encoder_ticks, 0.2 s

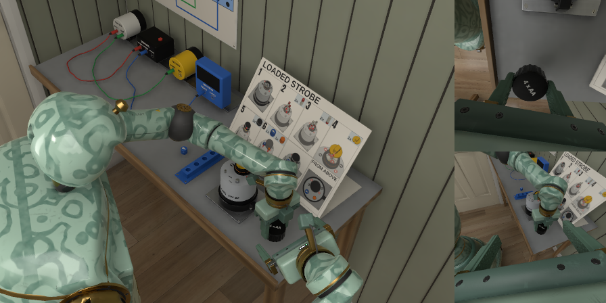R joints 56 43 -29 112 -104 93 -79, 459 -114 326, 4 85 -53, 96 12 26, 110. L joints 77 16 -81 74 -143 104 129, 537 65 74, 0 -2 -100, 97 24 0, 56. Torso joints 315. Base. Camera 127 -622 1186, 25 64 -72, 94 -35 1
2689,2537,1719,3323,869,3106,1151,110,2921,2226,1124,2894,427,3230,3516,56,315,0,0,2048

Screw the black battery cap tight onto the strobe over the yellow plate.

2689,2537,1719,3324,869,3106,1152,110,2952,2302,1148,2980,422,3304,3629,45,315,0,0,2048
